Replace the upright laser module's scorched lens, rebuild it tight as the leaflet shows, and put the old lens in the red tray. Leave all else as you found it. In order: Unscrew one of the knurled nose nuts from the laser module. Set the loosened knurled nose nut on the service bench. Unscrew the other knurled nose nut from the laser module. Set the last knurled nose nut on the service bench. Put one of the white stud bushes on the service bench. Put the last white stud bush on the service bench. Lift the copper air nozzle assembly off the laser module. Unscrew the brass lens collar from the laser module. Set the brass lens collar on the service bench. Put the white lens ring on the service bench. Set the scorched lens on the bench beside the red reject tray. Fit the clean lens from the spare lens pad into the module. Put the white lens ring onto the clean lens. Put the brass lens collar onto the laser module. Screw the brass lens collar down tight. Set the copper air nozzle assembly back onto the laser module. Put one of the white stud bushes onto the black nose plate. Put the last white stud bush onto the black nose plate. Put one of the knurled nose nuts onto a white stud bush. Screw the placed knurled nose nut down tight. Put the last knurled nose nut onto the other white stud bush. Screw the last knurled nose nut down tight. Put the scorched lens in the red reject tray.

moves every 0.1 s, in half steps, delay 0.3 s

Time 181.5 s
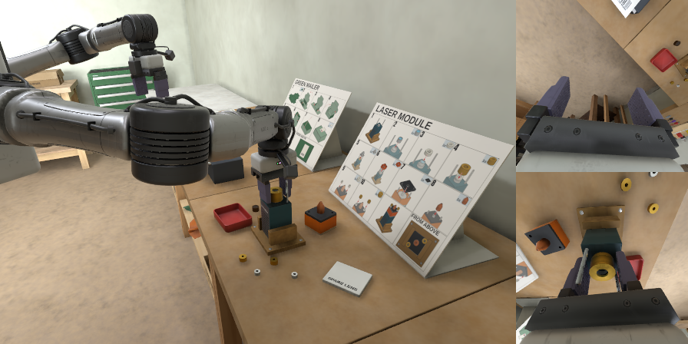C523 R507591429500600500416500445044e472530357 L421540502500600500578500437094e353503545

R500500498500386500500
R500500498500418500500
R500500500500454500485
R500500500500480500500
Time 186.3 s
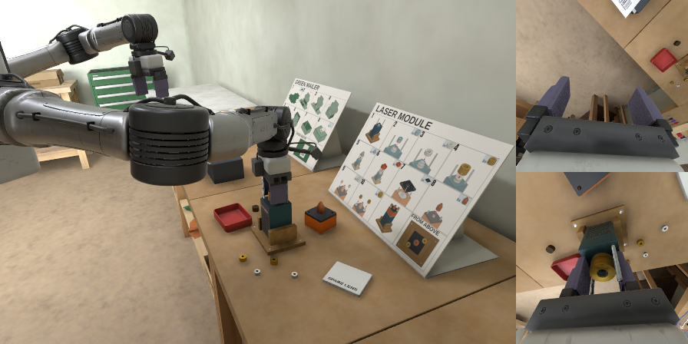C523 R507591429500600500528500404040e472530357 L421540501500600500578500437094e353503545

hold
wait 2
R500500502500550500500
R500500502502598500500
R500500502502620500500
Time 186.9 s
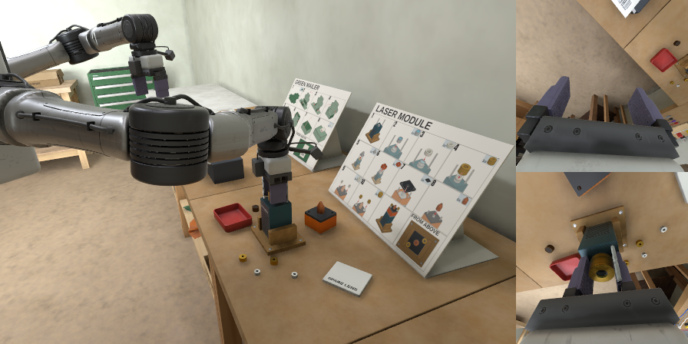C523 R507591429500600500529500404034e472530357 L421540501500600500578500437094e353503545

R500500502500622500500
R500500502500620500500
R500500502500614500500
R500500502500582500500
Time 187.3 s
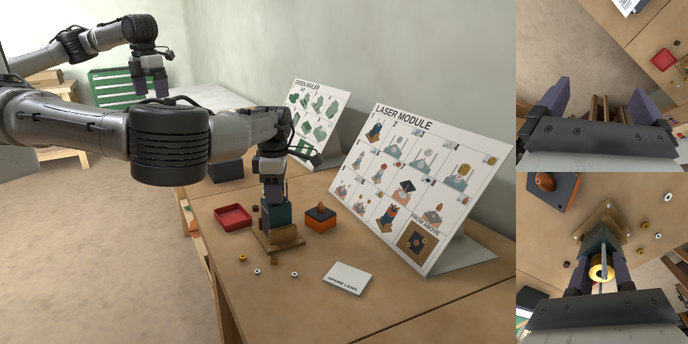C523 R507591429500600500474500404034e472530357 L421540501500600500578500437094e353503545

R500500502500546500510
R500500502500520500507
R500500502500500500500
R500500500500454500500
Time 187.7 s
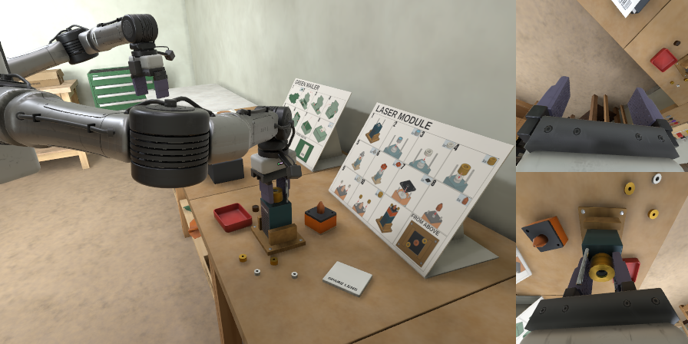C523 R507591429500600500414500449034e472530357 L421540501500600500578500437094e353503545

R498500498500406500500e502492500
R500500498500382500500
R500498500500378500500
R500502498500380500500
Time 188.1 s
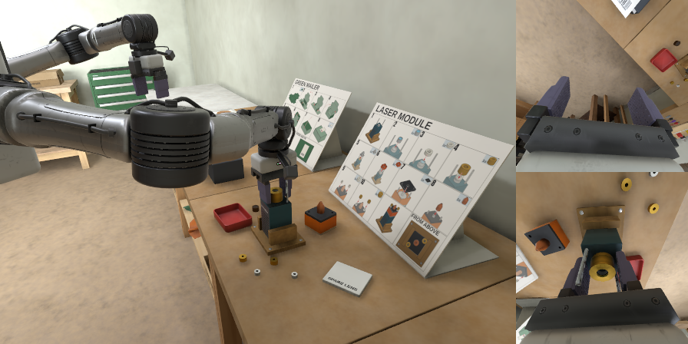C523 R507591430500600500416500445044e472530357 L421540502500600500578500437094e353503545

R500500498500388500500
R500500498500418500500
R500500500500452500485
R500500500500480500500
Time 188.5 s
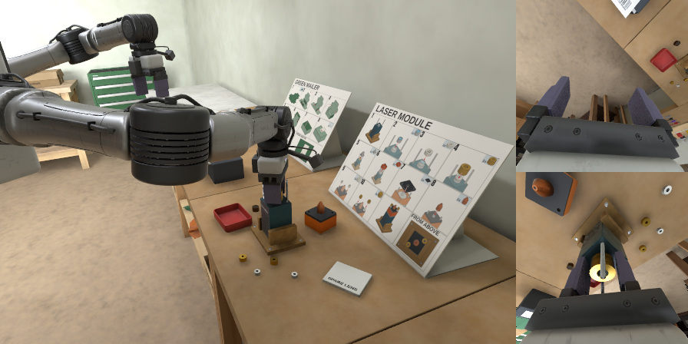C523 R507591429500600500487500401041e472530357 L421540502500600500578500437094e353503545

R500500500500500500500
R500500500500548500500
R500500502500594500500
R500500502500618500500
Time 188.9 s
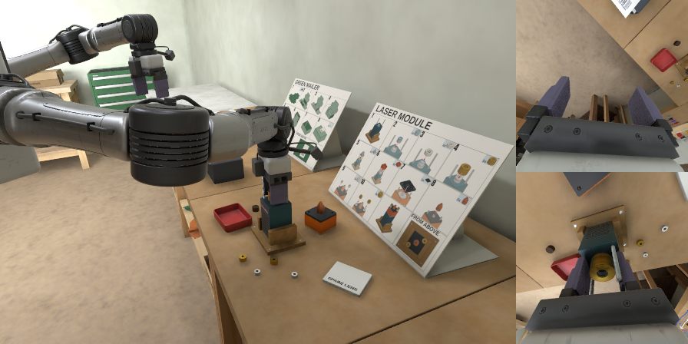C523 R507591429500600500528500404041e472530357 L421540502500600500578500437094e353503545

R500500502500622500500
R500500502500622500500
R500500502500614500500e502496502
R500500502500582500500
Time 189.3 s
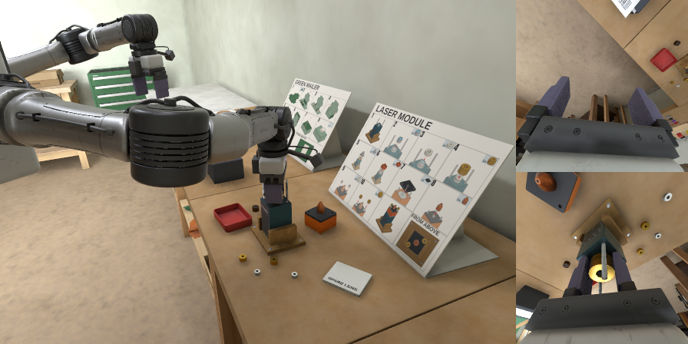C523 R507591429500600500474500404034e472530357 L421540501500600500578500437094e353503545

R500500502500546500510
R500500502500520500507
R500500502500500500500
R500500500500452500500
